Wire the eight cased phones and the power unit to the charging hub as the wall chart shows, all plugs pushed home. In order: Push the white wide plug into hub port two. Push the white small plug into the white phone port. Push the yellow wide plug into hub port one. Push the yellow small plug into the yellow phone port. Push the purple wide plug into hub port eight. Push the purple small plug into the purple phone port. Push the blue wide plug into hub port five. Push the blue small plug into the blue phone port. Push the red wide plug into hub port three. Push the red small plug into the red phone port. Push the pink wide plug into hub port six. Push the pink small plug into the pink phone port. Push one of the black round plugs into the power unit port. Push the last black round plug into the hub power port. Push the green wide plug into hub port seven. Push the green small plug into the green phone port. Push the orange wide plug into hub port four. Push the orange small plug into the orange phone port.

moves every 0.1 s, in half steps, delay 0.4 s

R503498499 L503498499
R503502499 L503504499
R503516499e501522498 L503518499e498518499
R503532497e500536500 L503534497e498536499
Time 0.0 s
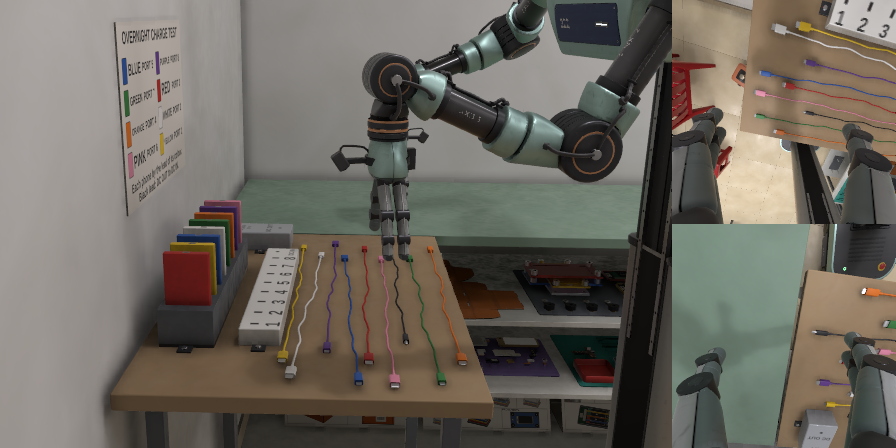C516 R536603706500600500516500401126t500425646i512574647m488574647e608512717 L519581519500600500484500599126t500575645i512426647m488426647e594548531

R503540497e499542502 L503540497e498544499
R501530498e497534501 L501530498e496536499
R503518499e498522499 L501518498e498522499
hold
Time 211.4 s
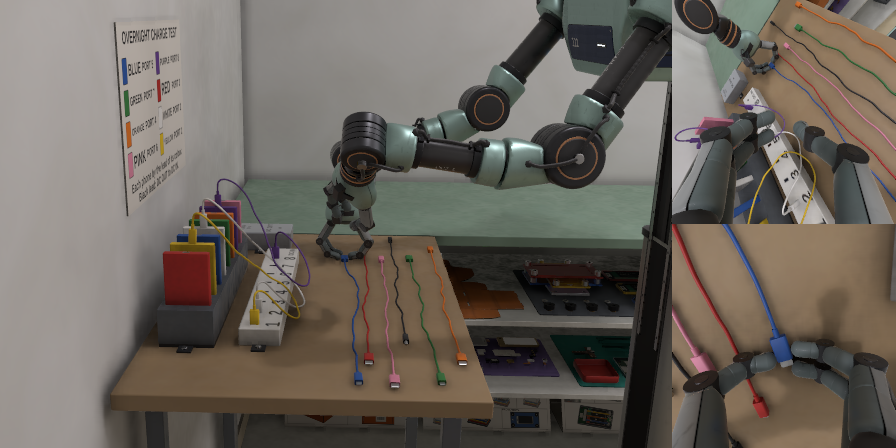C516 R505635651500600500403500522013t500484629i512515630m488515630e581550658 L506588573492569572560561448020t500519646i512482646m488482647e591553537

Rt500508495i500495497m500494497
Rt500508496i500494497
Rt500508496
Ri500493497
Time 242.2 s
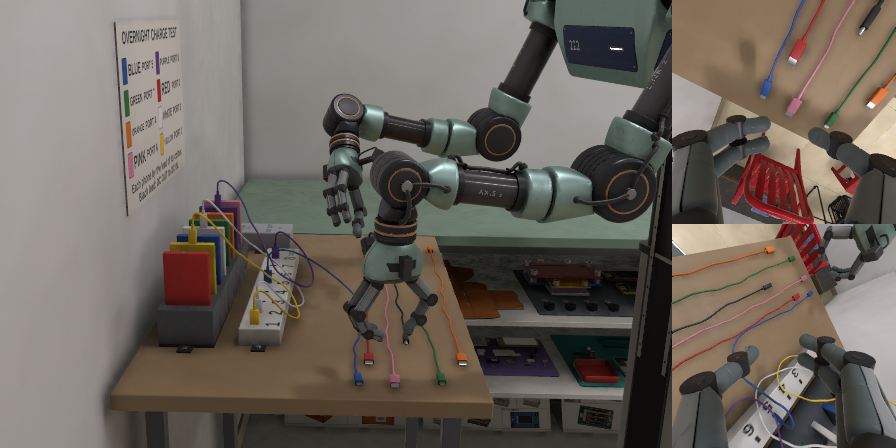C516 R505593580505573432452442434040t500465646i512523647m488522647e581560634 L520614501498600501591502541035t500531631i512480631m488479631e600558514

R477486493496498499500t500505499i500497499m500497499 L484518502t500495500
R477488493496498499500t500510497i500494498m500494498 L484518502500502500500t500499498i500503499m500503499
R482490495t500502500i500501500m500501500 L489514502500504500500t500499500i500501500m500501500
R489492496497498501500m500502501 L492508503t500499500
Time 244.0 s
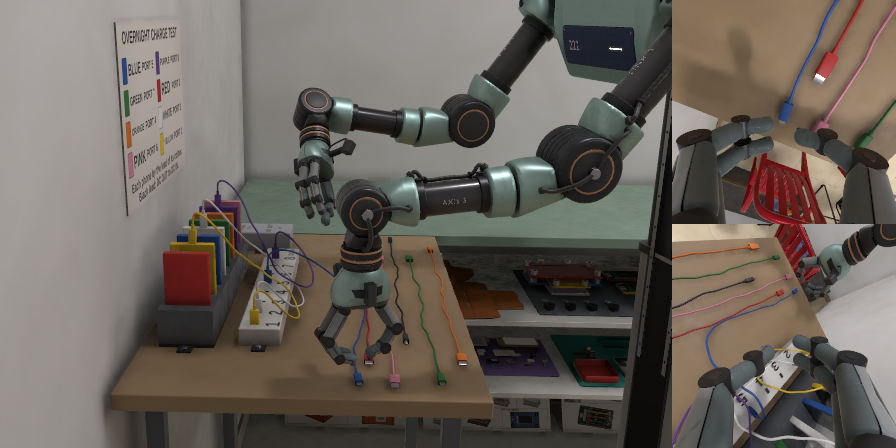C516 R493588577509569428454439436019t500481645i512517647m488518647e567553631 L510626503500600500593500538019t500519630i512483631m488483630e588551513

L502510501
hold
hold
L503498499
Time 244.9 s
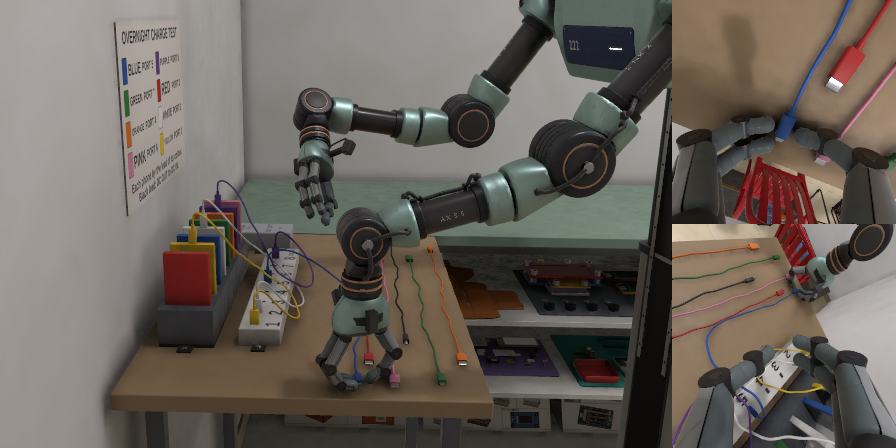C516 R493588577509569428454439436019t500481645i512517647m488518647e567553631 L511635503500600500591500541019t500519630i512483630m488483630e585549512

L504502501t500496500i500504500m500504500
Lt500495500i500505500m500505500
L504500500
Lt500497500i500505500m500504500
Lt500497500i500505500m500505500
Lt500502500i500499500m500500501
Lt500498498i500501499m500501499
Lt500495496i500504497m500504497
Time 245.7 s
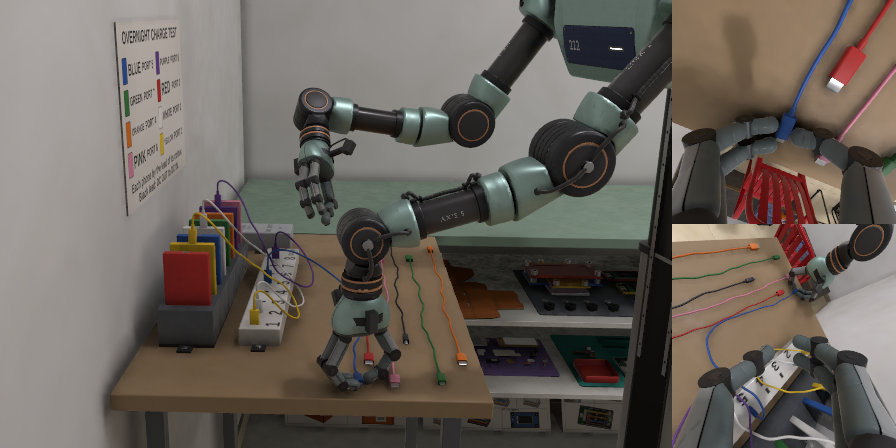C516 R494588577509569428454439436019t500481645i512517647m488518647e567553631 L510635503500600500591500541011t500514629i512487630m488486630e585549512

Lt500492495i500506497m500506497
Lt500493496
Lt500492496i500507497
hold
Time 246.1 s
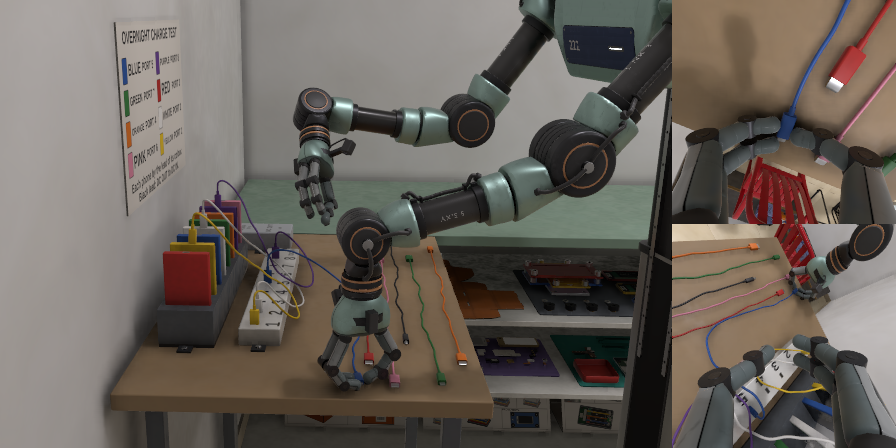C516 R493588577509569428454439436019t500481645i512517647m488518647e567553631 L510635503500600500591500541009t500515629i512488630m488488630e585549512

Li500508497
hold
R500498496 L502496501
R496500488 L502490501
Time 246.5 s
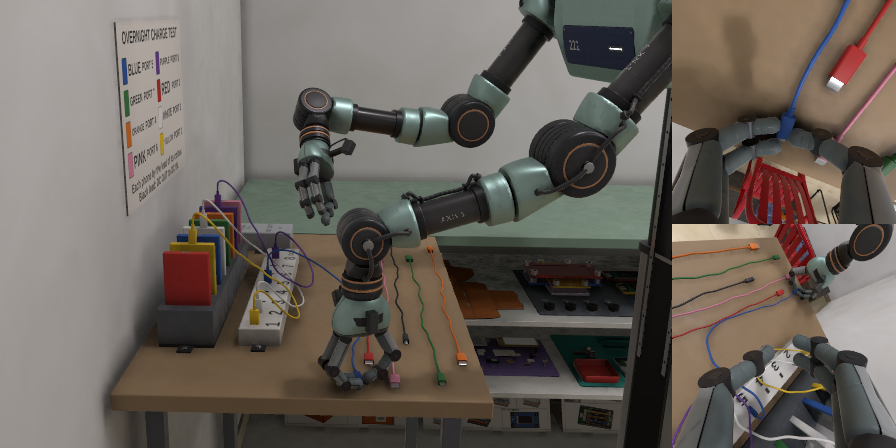C516 R493588577509569428454439436019t500481645i512517647m488518647e567553631 L511635502500600500591500541006t500513628i512488630m488491628e585549512

R494500483 L500478504
R493498478 L498466510t500492495i500509495m500504499
R493500478 L495450524
R492500477 L493438536502498501500
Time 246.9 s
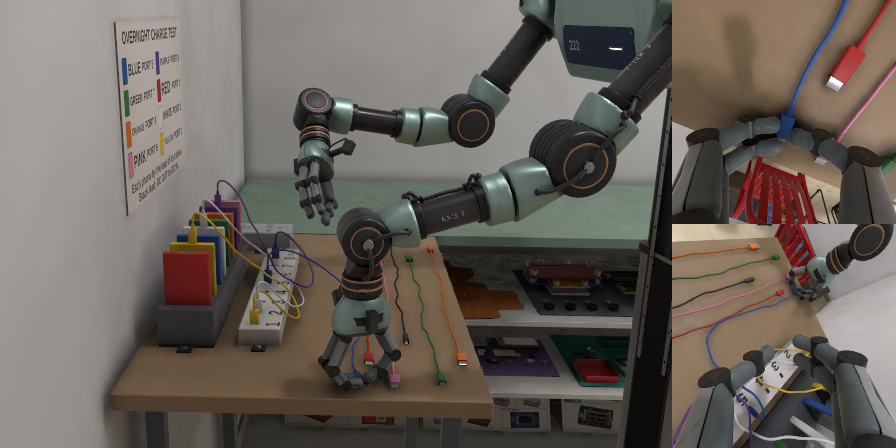C516 R493588577509569428454439436019t500481645i512517647m488518647e567553631 L511635503500600500591500541006t500513629i512488630m488491629e585549512

R491500479 L489440545508496501500
R491500479 L487450551517496500500
R492500477 L483458554528494500500
R490500475 L482462553533492502500
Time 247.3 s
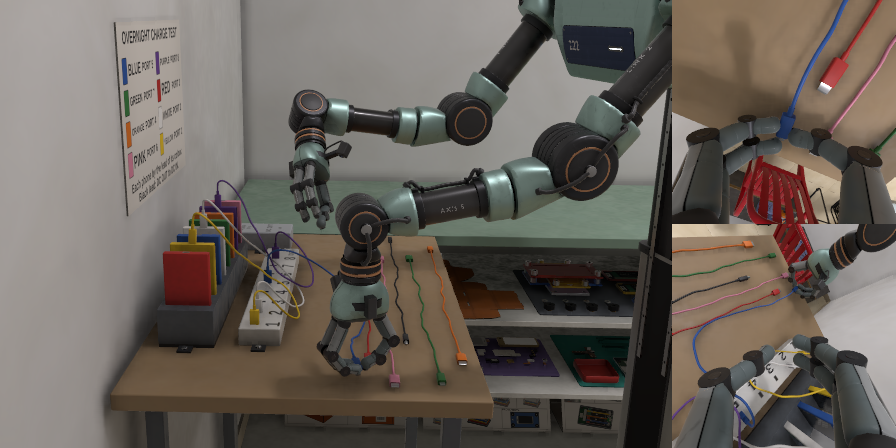C516 R491589572509569428453439435019t500481645i512517647m488518647e565551627 L510628505500600500591500541006t500513629i512488631m488491629e587551514

R492502476 L482466553533490502500
R492500477 L483468554534492500500
R493500478 L485466556536492501500
R492498477 L484466558535490503500t500491496i500510495m500503499
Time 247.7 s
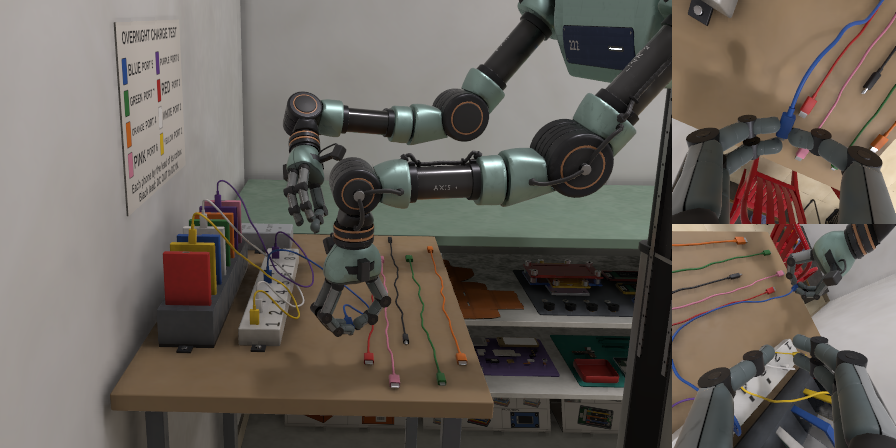C516 R489589567509569428454439436019t500481645i512517647m488518647e562549624 L506617516499599512590495544006t500513629i512488631m488491629e586550517

R492500477 L485468556535490503500
R492500477 L485468556535492503500
R493500478 L483468554536492501500
R493500480 L485470554533492502500
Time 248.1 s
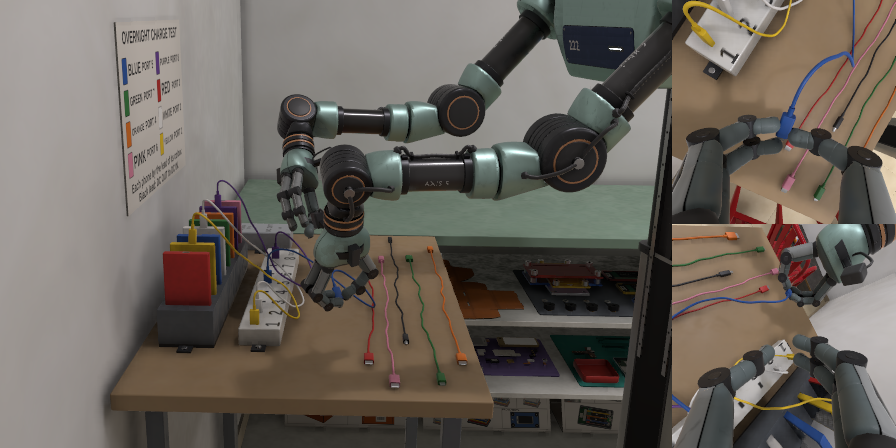C516 R486590562509569428454439436019t500481645i512517647m488518647e559546620 L502610529497593537587484547006t500513629i512488631m488491629e583548516

R494500483 L489476545527492502500i500511493
R496498488 L493480534521494502500
L498488516
L502494505
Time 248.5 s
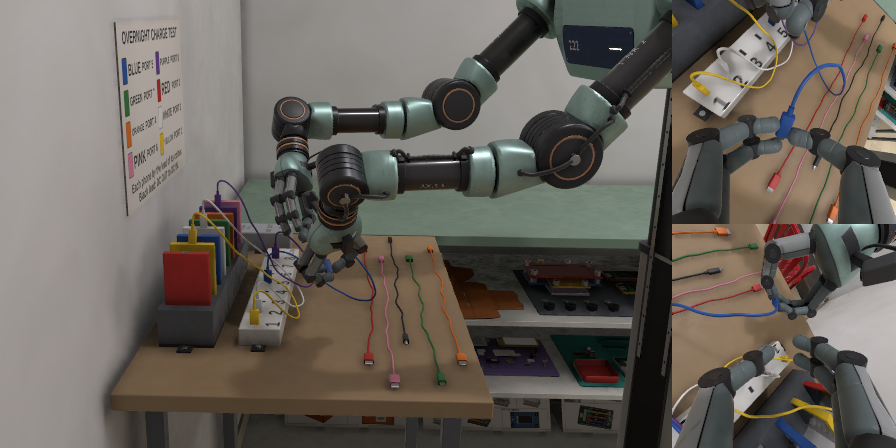C516 R484591557509569428454439436019t500481645i512517647m488518647e556542617 L498603542493580560584473547005t500512629i512488631m488491630e581546515

L504498501502500501500
R504498500
hold
hold
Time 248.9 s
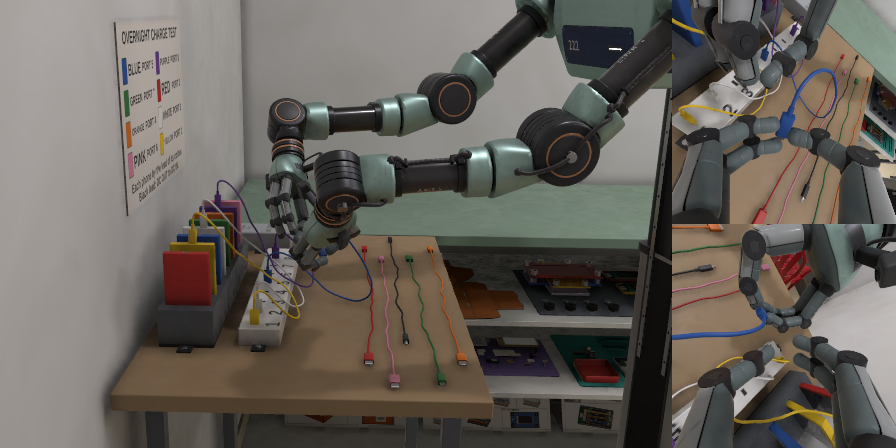C516 R482591554509569428454439435019t500481645i512517647m488518647e554540615 L496600549489570570582466546005t500512630i512488631m488491630e581546516

hold
hold
hold
L504496500
hold
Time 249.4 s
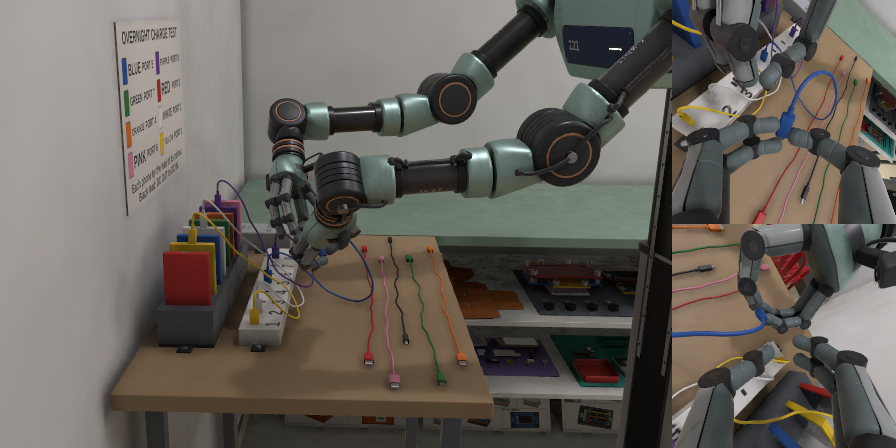C516 R482591554509569428454439436019t500481645i512517647m488518647e554540615 L496600550489570571582466546005t500512630i512488631m488491630e581546516

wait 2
R511498500
R519498501502502501500
R530500501504502501500
R534502500504502501500
R537504499504502500500
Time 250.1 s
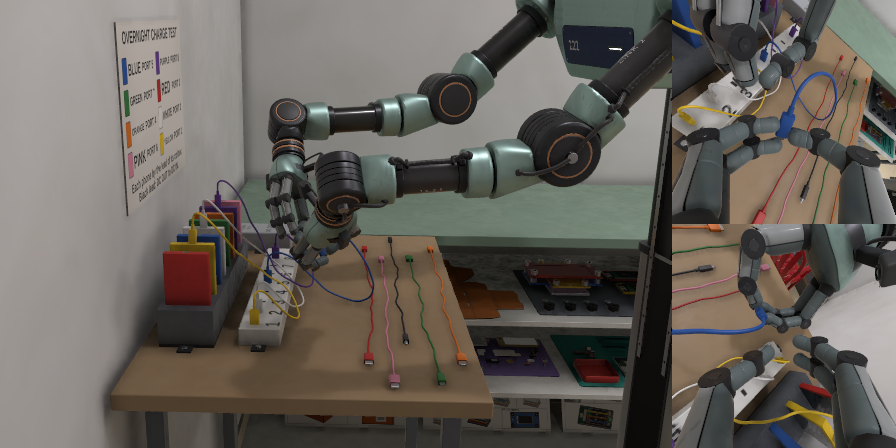C516 R482591554509569428454439436019t500481645i512517647m488518647e554540615 L496599549489570571582466546005t500512630i512488631m488491630e581546516

R532502500
R522502498502500501500
R511504498t500504500i500496500m500496500
R506506496t500505500i500495500m500495500 Li500512492m500503499
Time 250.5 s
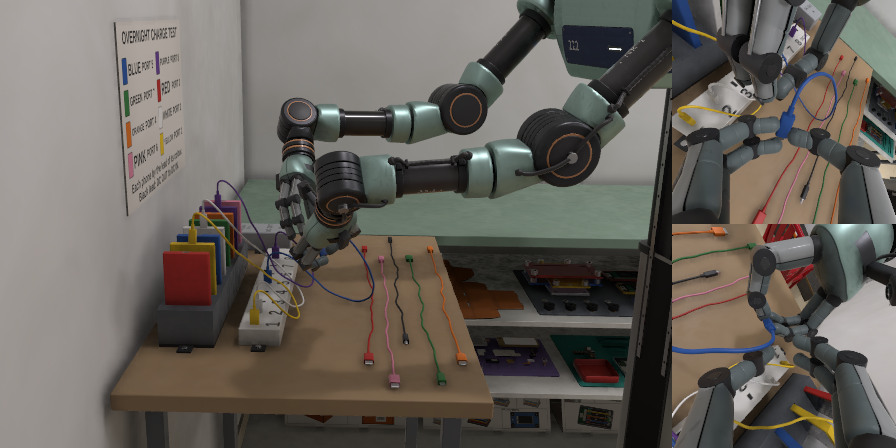C516 R487592554508571430453440435019t500481645i512517647m488518647e561546615 L496599549489570571582466546005t500512630i512488631m488491630e581546516

R506504496t500505500i500495500m500495500
R505502498t500505500i500495500m500495500
R504500500t500505500i500495500m500495500
R503500499t500505500i500495500m500495500
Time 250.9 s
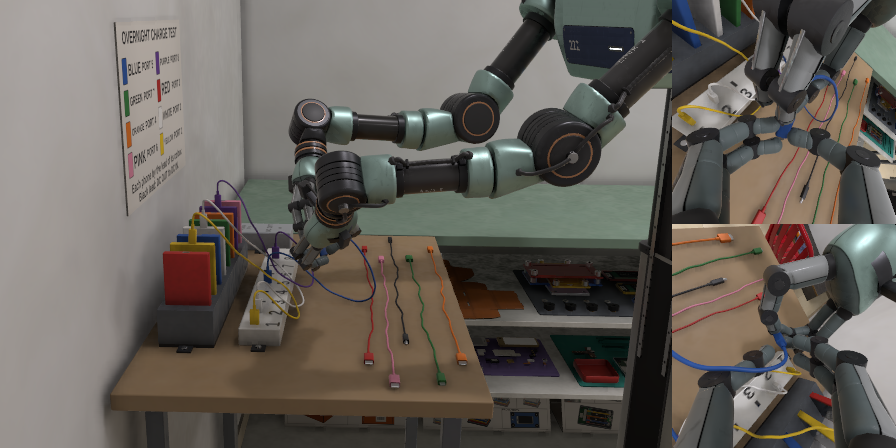C516 R492593554507572431453442434018t500482645i512517647m488517647e565549614 L496599549489570571582466546005t500512630i512488631m488491630e581546516

R503500499t500505500i500499500m500495500
R503500499t500499500m500495500
Rm500495500
Rm500494500
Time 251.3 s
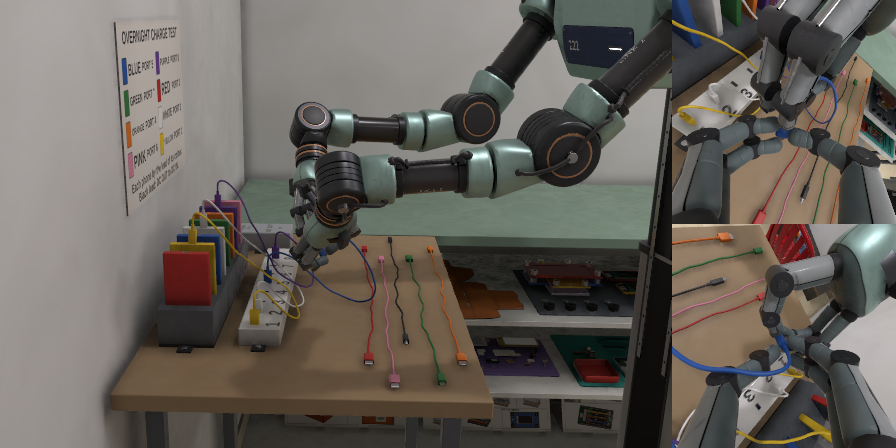C516 R492594553507572431453442434006t500488645i512511647m488511647e566549614 L496599549489570571582466546005t500512630i512488631m488491630e581546516

R504500500t500501499i500498499m500499499
Rt500513495i500490496m500493496
Rt500520491i500484493m500488493
R503498499t500514494i500487495m500491496
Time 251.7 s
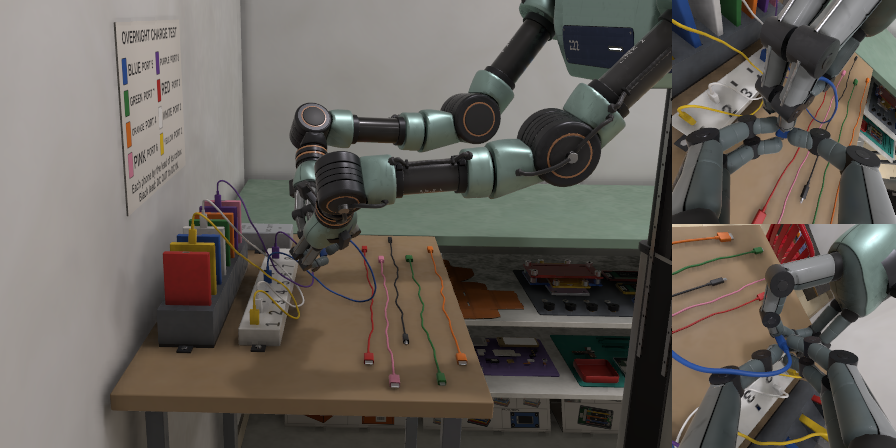C516 R492594553507572431453442434002t500489646i512511647m488505647e566549614 L496600549489570571582466546005t500512630i512488631m488491630e581546515

R503498499t500513494
R503500499t500513493i500486494m500493496
Rt500514493m500492496 L504498501
R503500499t500515492i500485493
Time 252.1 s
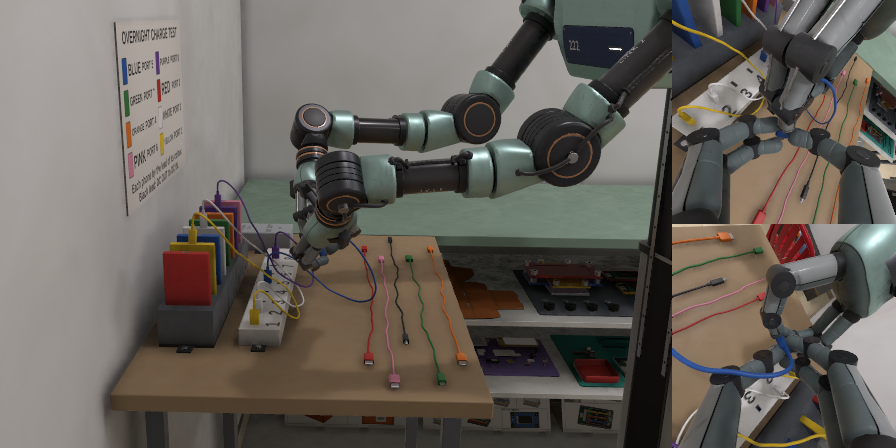C516 R493595553507572431453442434000t500493644i512510647m488500645e566549613 L496599549489570571582466546005t500512630i512488631m488491630e581546516

Rt500518490i500483492m500490494
Rt500521488i500480491m500487493
Rt500523486i500478489m500485491
Rt500525484i500476488m500484490
Rt500527482i500474487m500483489
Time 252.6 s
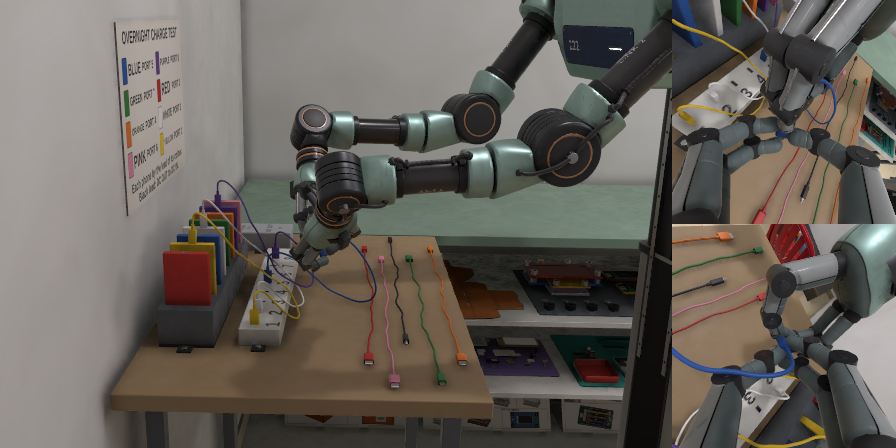C516 R493595553507572431453442434000t500493644i512510647m488499645e566549613 L496600549489570571582466546005t500512630i512488631m488491630e581546515

R503498499 Lt500494496i500510494m500502499
Lt500498499i500504498m500501500
Lt500501500i500499500m500499500
Lt500503500i500498500m500498500
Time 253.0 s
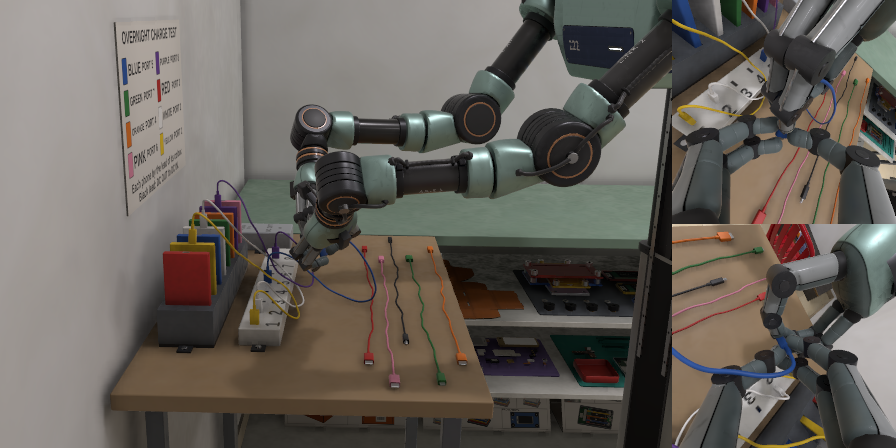C516 R493595553507572431453442434000t500494644i512510647m488498644e566549613 L496600549489569571582466546005t500512630i512488631m488491631e581546515

Lt500504500i500497500m500496500
Lt500505500i500496500m500495500
Lt500506500i500493500m500490499
Lm500490499
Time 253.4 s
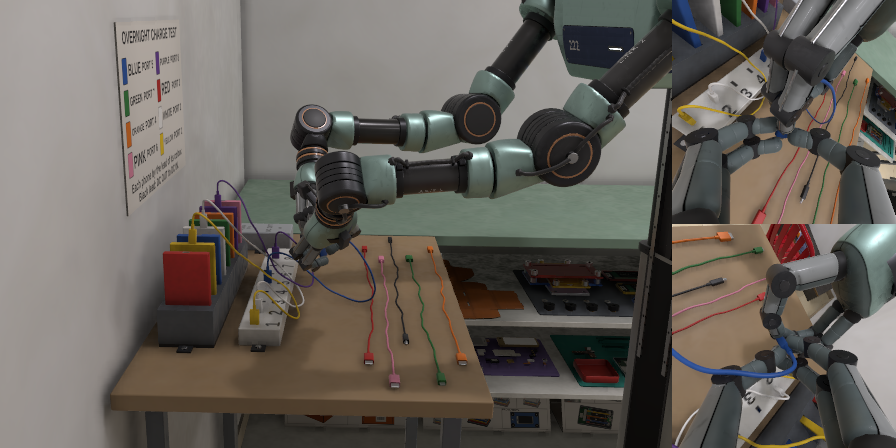C516 R493595553507572431453442434000t500494643i512510647m488497643e566549613 L496599549489569571582466546007t500512630i512487631m488491631e581546516

Li500498500m500494500
Lm500499500
hold
hold
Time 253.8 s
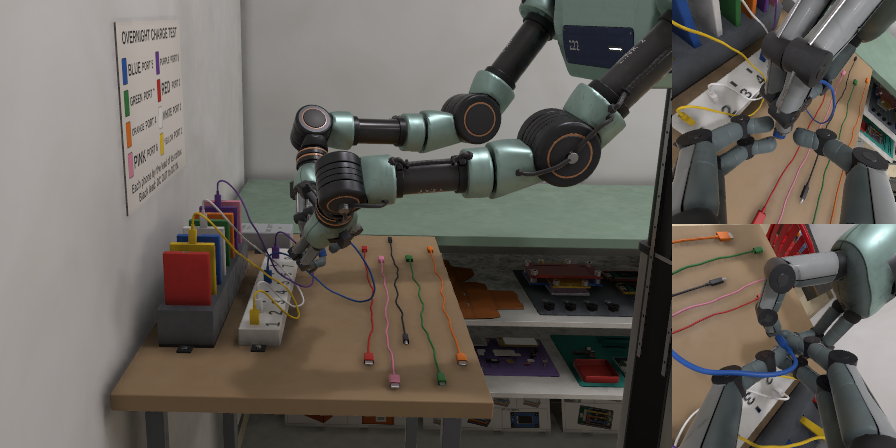C516 R493595553507572431453442434000t500495643i512511647m488497643e566549613 L496599550489569571582466546019t500519630i512481631m488483630e581546516

Li500501500
hold
L503498499
L505500491
L510502485
L514508475
L516510470
L515510472
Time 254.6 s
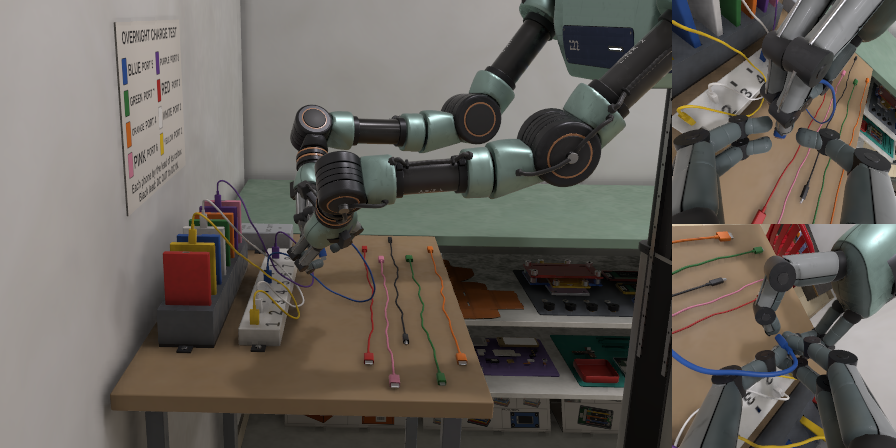C516 R493595553507572431453442434000t500495643i512511647m488497643e566549613 L496600549489570571582466546023t500520630i512481631m488481630e581546516

L512506479
hold
L503498497
hold
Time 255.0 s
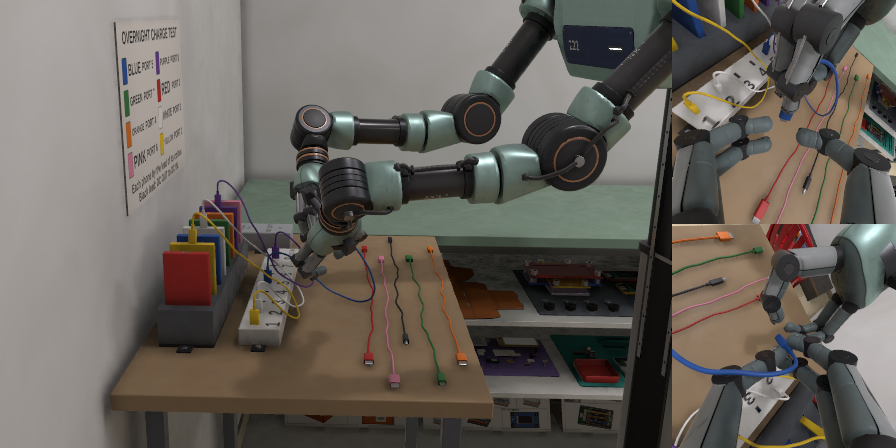C516 R493595553507572431453442434000t500495643i512511647m488497643e566549613 L498601544489570571582466546023t500520630i512481631m488481630e583547513

hold
hold
hold
hold
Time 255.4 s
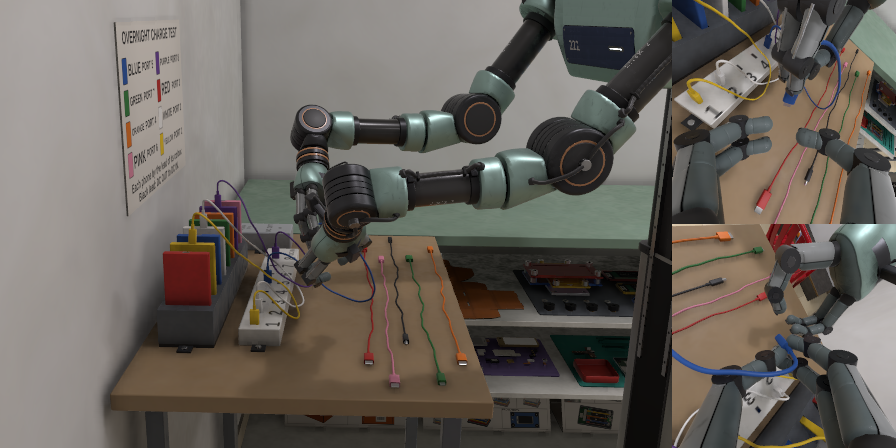C516 R493595552507572431453442434000t500495643i512511647m488497643e566549613 L499602541489569571582466546023t500520630i512481631m488481630e584548511

B501500505
B503499519
B507498537
B510497549
B510497553
B509498550
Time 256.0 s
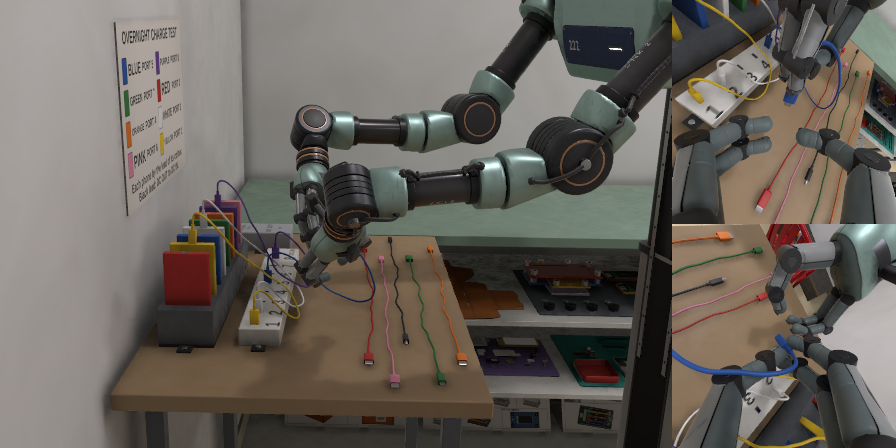C516 R493595552508572431453442434000t500495643i512511647m488497643e566549613 L499602541489570571582466546023t500520630i512481631m488481630e584548511

B507499537
B504499519
R507496505500500500500
hold
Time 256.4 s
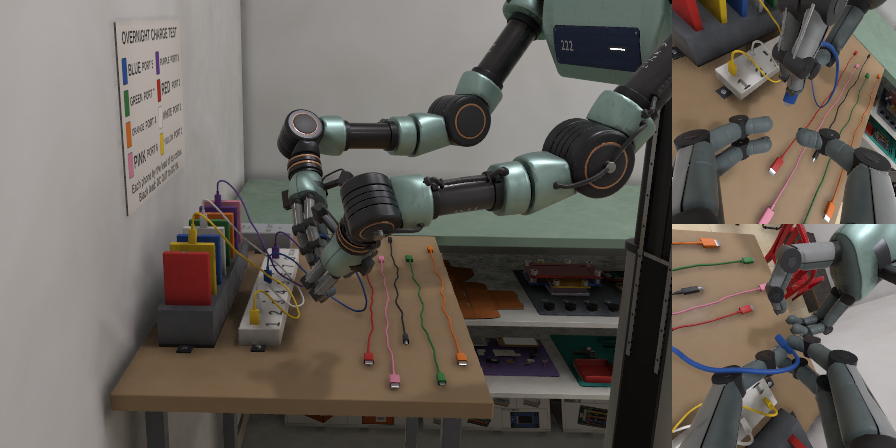C516 R493595532517572433462442428000t500495643i512511647m488497643e557549603 L501602522479570569575466557023t500520630i512481631m488481630e589548504

hold
hold
hold
hold
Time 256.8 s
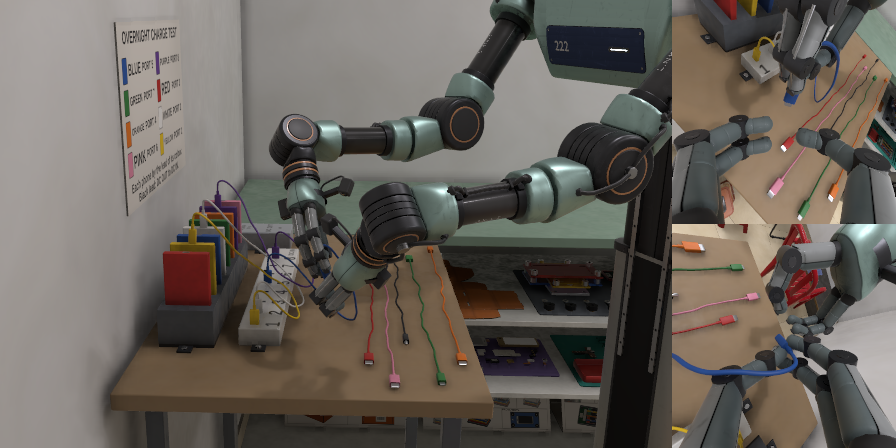C516 R495595522522572434468442425000t500495643i512511647m488497643e554549597 L504602512475569567571466562023t500520630i512481631m488481630e593548501

hold
hold
R491490518505506504500 L514502492494500500500
R474480533510512506500 L526508482488502498500
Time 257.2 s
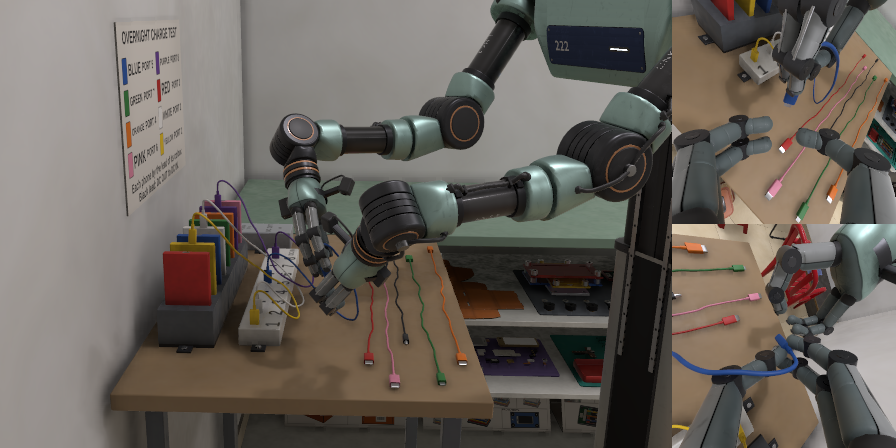C516 R495595523522572434467442426000t500495643i512511647m488497643e554549597 L504602513475570567571466562023t500520630i512481631m488481630e593548501

R458472552515516510500 L541516471482502497500
R447466565520520514500 L551520464477502498500
R445462571522524515500 L556518462475502497500
R442462572522524515500 L556514460474502494500
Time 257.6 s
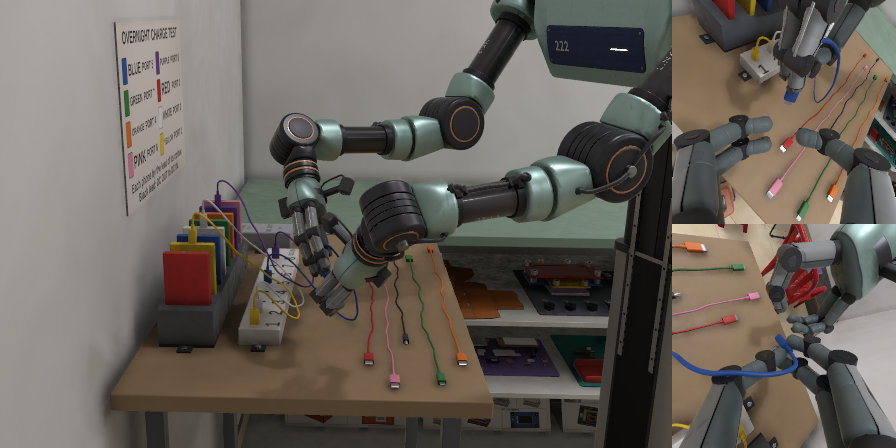C516 R494595524520573435467443425000t500495643i512511647m488497643e554550597 L504603512475571566571467562023t500520630i512481631m488481630e593549501

R442464572522524515500 L556512460474502494500
R440462571524524516500 L559510459474502494500
R440462571524524516500 L561506459476500495500
R440464567522524515500 L560502461476500495500
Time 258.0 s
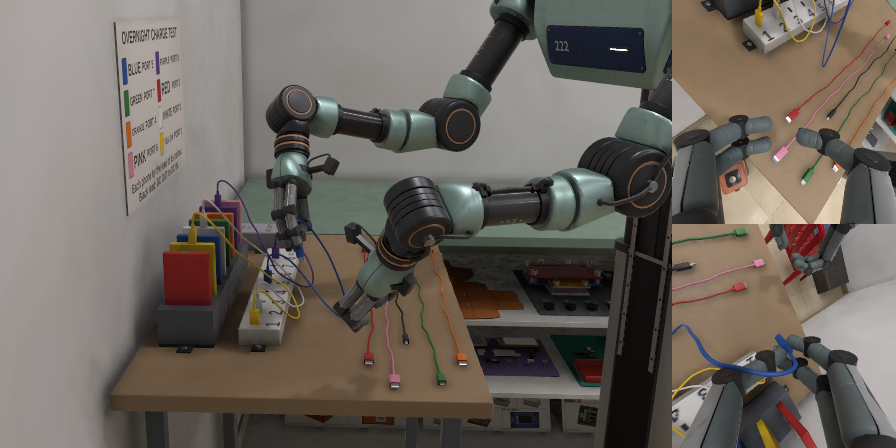C516 R483588537503583444460450423000t500495643i512511647m488497643e553551602 L514607504477581554571476566023t500520630i512481631m488481630e602554502

R440470560519522512500 L562498462475500492500
R435478552517518511500 L564494463475498492500
R428496532510510508500 L563490464475498492500
R422510513505504504500 L564488467475498492500
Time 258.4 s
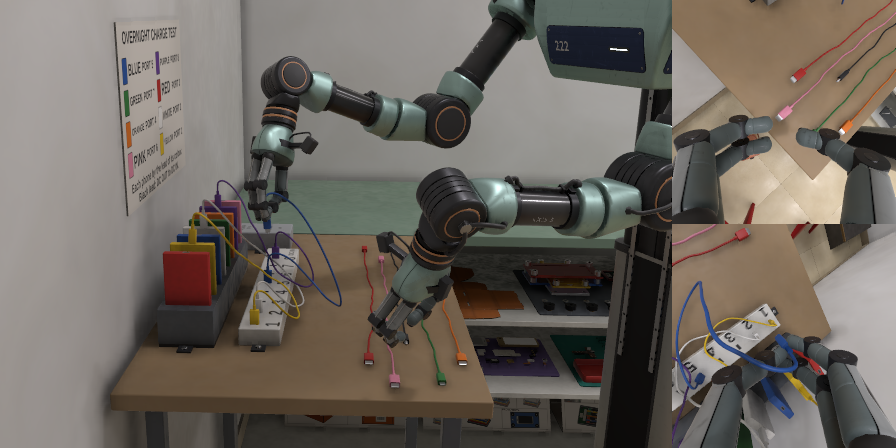C516 R469581553485590460451458423000t500495643i512511647m488497643e549549606 L526610495481590538571486569023t500520630i512481631m488481630e612559503

R426518501 L562484468476496495500
R434520500 L564482469477496493500
R459520501 L553484475481496495500
R485514501 L539488483486498497500
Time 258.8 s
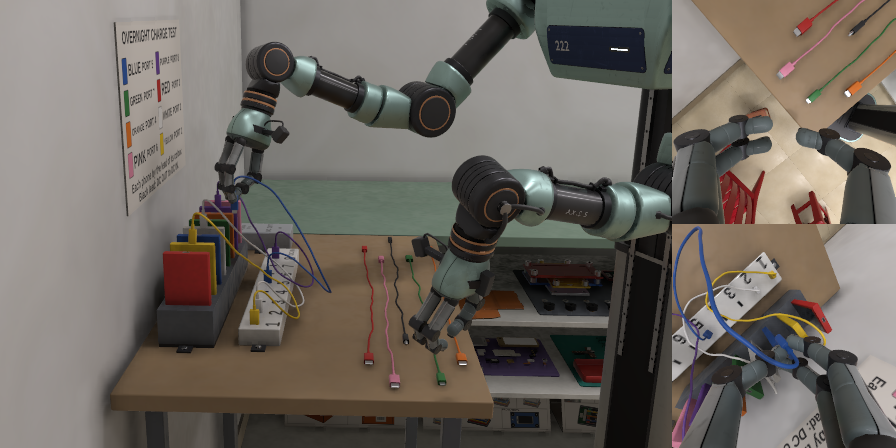C516 R454577564474593473445463425000t500495643i512511647m488497643e541543608 L540609486485597520570496571023t500520630i512481631m488481630e622563505

R498508499 L523492492493500497500
hold
hold
hold
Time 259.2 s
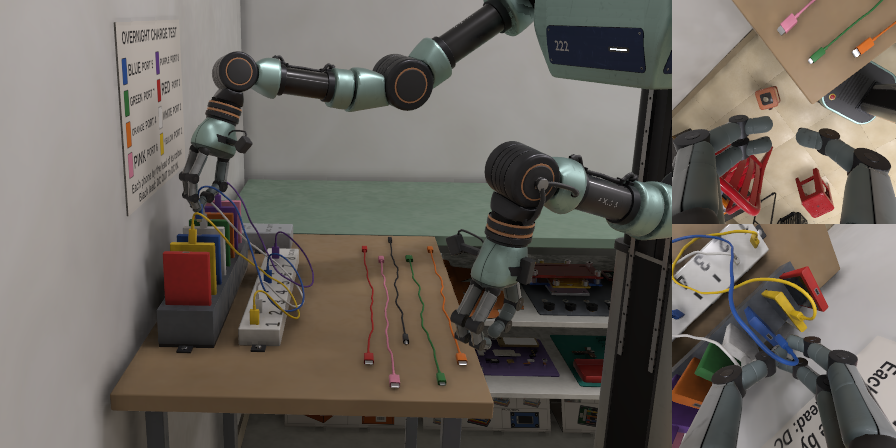C516 R440582565474593475444464425000t500495643i512511647m488497643e531531606 L552606479488599504568505573023t500520630i512481631m488481630e632565506

hold
hold
hold
hold
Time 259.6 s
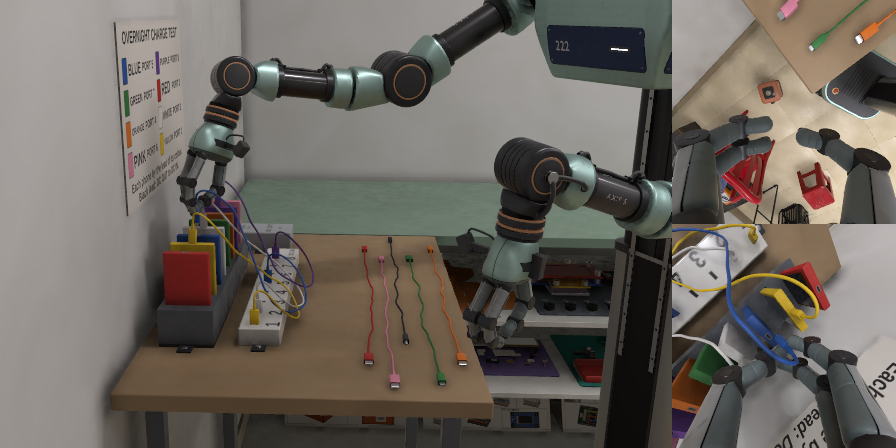C516 R439583565473593474444463425000t500495643i512511647m488497643e531530605 L555605477489599501568507573023t500520630i512481631m488481630e633565507

hold
hold
hold
L500500500
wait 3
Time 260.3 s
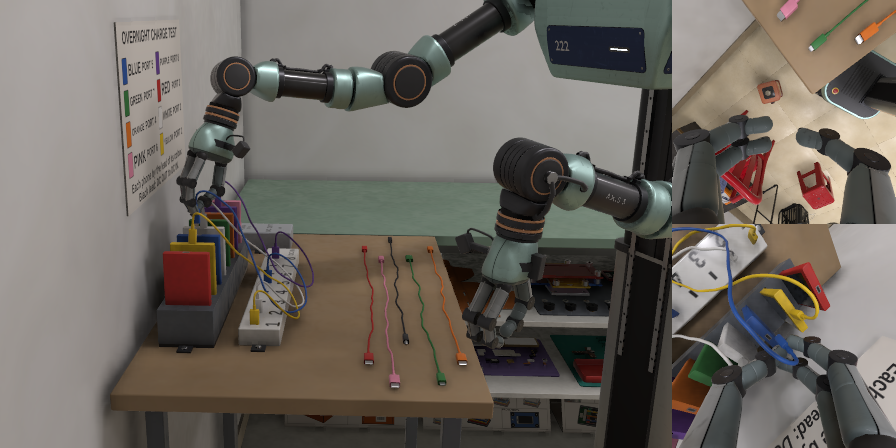C516 R439583564473593474445463425000t500495643i512511647m488497643e531530605 L555605477489599501568507573023t500520630i512481631m488481630e633565507

R503498503
R504500506
R503504508
R503504510498500499500
R503504510
R503504510
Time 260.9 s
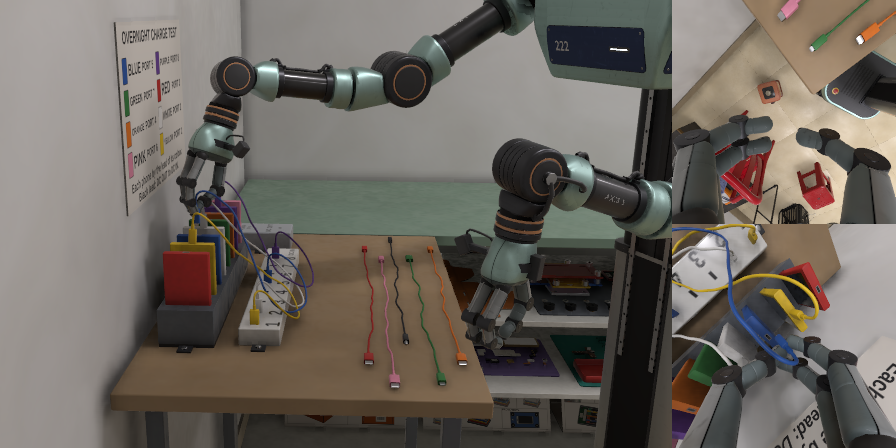C516 R439583565473593474445463425000t500495643i512511647m488497643e531530605 L554605477489599501568507573023t500520630i512481631m488481630e633565507

R503504508499500502500
R503504508 L502498501
R504504506
R503506503
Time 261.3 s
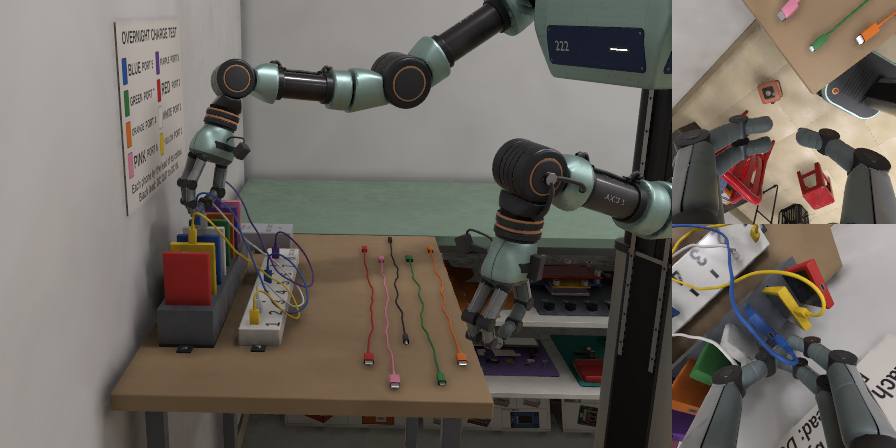C516 R439584566474593473444463426000t500495643i512511647m488497643e531531607 L554605477489599501568507573023t500520630i512481631m488481630e633565507

R504508501498500499500
R504508501
R504508501
R504508501
